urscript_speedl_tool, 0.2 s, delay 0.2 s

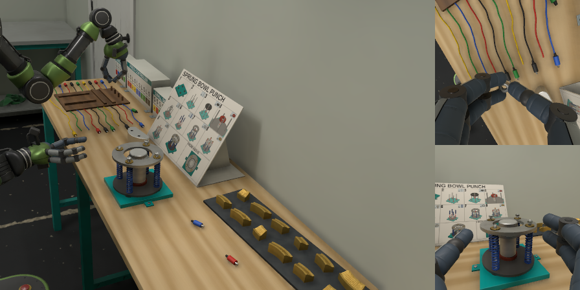R -351 624 1192, 96 -17 24, 23 -9 -97, 86, tips 0 -52 146, 12 51 146, -12 51 147. L -363 584 1703, -13 99 1, 99 13 3, 1, tips 0 9 144, 12 -10 146, -12 -8 146. Base. Camera 783, 4 44 90, 100 -9 0

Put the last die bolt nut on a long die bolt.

speedl(in_tool([0.000, 0.001, 0.000, 0.00, 0.00, 0.00]), a=5) # right
rq_move(81) # right
set_thumb([0.000, 0.000, 0.000]) # right
set_index([0.000, 0.000, 0.000]) # right
set_middle([0.000, 0.000, 0.000]) # right
speedl(in_tool([-0.216, 0.081, -0.040, 0.01, 0.02, 0.27]), a=5) # left
rq_move(255) # left
set_thumb([0.000, 0.000, 0.000]) # left
set_index([0.000, 0.000, 0.000]) # left
set_middle([0.000, 0.000, 0.000]) # left
set_base([0.000, 0.000, 0.00])
